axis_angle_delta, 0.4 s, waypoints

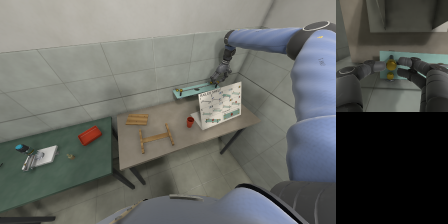R 952 -579 212, 3 1 -100, -20 98 0, 26, tips 0 -25 159, 15 24 160, -15 23 160. Base. Camera 137 -19 780, 67 -9 -74, -14 -99 0

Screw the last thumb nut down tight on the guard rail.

position: -0.1 -0.4 0.0; rotation: 0.00 0.15 -0.99 12.8; gripper: 3.2; thumb: 0.0 -0.3 0.0; index: 0.0 0.2 0.0; middle: 0.0 0.3 0.0
